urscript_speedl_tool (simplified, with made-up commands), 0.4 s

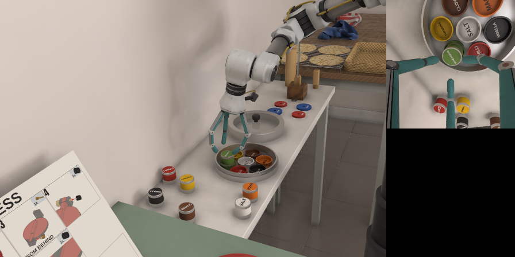R 52 647 1152, -19 98 10, 2 10 -99, 52, tips 0 -32 199, 28 17 199, -28 16 199. Camera 724, -3 44 90, 100 8 0

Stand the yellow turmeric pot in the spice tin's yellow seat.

speedl(in_tool([-0.157, 0.135, 0.007, -0.13, 0.24, 0.00]), a=5)
rq_move(179)
set_thumb([0.000, 0.000, 0.000])
set_index([0.000, 0.000, 0.000])
set_middle([0.000, 0.000, 0.000])
